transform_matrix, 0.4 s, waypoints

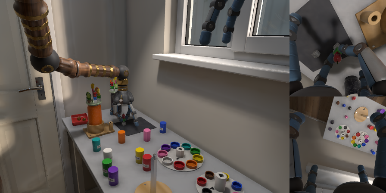R 584 64 527, 0 0 -100, 0 100 0, 195, tips 0 -110 179, 109 0 179, 0 109 179, -109 0 179. L 324 773 47, 0 -1 -100, -79 -61 1, 13, tips 0 16 179, 116 0 177, 0 -17 179, -117 0 176. Base. Camera 294 -323 528, 14 94 -30, 99 -14 1
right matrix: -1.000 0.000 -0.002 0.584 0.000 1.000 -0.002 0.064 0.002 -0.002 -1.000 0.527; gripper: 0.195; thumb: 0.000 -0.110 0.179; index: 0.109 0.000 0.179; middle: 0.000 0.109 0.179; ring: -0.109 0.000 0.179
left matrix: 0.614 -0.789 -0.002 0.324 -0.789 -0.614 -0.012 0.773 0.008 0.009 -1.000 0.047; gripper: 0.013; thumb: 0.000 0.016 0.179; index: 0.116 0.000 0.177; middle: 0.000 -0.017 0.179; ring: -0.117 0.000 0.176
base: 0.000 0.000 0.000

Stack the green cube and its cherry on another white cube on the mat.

right matrix: -1.000 0.000 -0.002 0.585 0.000 1.000 -0.002 0.064 0.002 -0.002 -1.000 0.527
left matrix: 0.614 -0.789 -0.013 0.324 -0.789 -0.614 -0.020 0.773 0.007 0.023 -1.000 0.043; gripper: 0.000; thumb: 0.000 0.009 0.175; middle: 0.000 -0.006 0.173; ring: -0.116 0.000 0.177
